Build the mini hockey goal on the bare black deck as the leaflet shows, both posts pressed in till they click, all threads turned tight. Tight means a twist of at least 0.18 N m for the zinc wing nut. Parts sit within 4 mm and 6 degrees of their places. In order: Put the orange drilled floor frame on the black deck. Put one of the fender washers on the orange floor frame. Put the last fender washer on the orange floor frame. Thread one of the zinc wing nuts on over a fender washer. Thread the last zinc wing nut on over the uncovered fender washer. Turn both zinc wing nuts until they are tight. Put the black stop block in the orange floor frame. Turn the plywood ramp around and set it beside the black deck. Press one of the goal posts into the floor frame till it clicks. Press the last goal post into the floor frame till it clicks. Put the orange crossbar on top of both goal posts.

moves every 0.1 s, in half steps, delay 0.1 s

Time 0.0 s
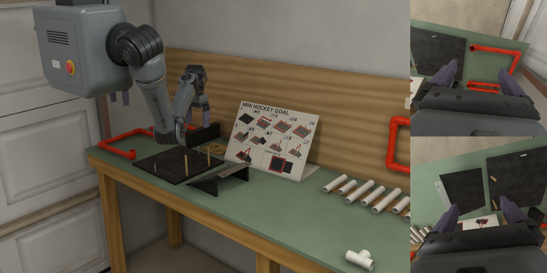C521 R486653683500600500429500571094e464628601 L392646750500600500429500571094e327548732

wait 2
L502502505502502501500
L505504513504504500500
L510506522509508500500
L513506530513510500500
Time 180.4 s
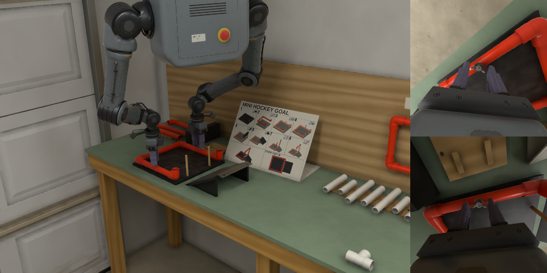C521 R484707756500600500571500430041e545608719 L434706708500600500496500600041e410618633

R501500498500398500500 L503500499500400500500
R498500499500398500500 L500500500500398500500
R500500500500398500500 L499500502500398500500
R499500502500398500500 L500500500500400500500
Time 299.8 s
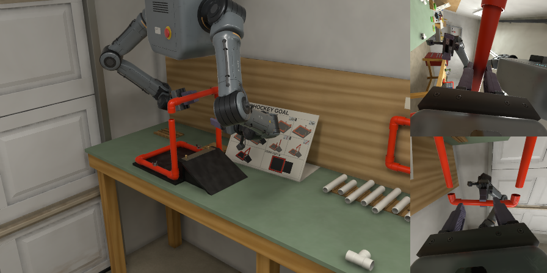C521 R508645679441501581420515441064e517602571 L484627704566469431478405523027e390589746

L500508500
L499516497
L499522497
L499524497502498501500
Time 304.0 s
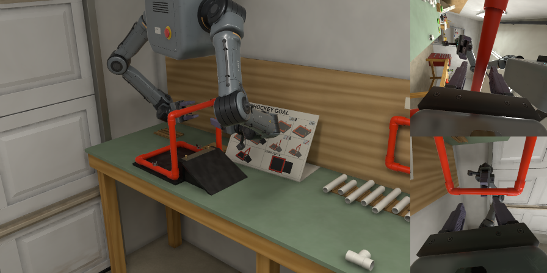C521 R508645679441501580421515441064e517602571 L483642705567471431480404521051e397596752

L450502552e497474554
L446486555e489464548
L458464544e477456531
L471450529e469454514
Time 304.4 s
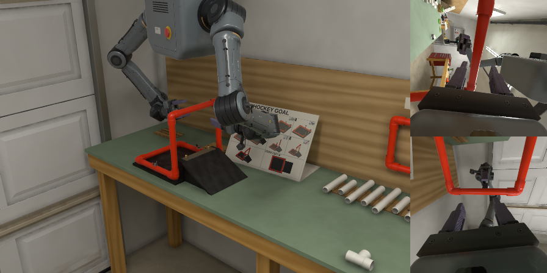C521 R508645679441501581421515441064e517601571 L472643716567471431480404521051e396590763

L484460517e475466506
L491474509e484480501
L496486505
hold
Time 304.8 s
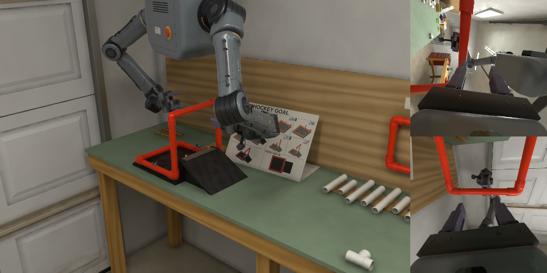C521 R508645679441501581421515441064e517602571 L468634721567471431480404521051e390582765

hold
hold
hold
hold
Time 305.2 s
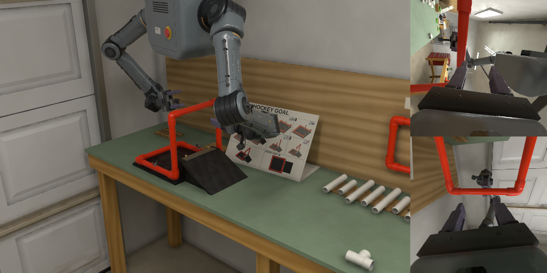C521 R508645679441501581421515441064e517602571 L467634721567471431480404521051e390581765

hold
hold
hold
hold
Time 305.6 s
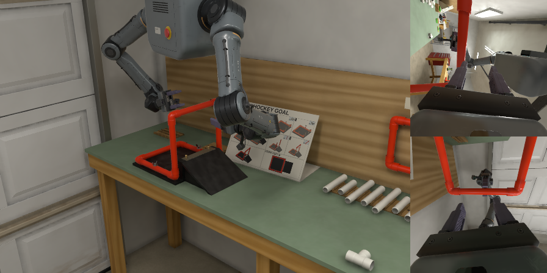C521 R508645679441501580421515441064e517602571 L467634721567471431480404521051e390581765

done
